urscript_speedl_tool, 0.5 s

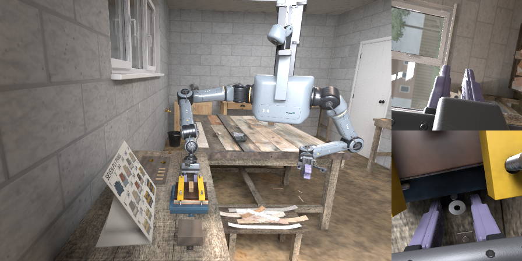R -14 577 1119, 1 96 -27, -100 0 -2, 40. L 551 458 1042, -39 1 -92, 0 100 1, 20. Base. Camera 597, 1 24 97, 100 -3 0

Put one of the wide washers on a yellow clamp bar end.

speedl(in_tool([-0.002, 0.000, 0.007, 0.00, 0.00, 0.00]), a=5) # right
rq_move(255) # right
speedl(in_tool([0.000, 0.000, 0.000, 0.00, 0.00, 0.00]), a=5) # left
rq_move(201) # left
set_base([0.000, 0.000, 0.000])
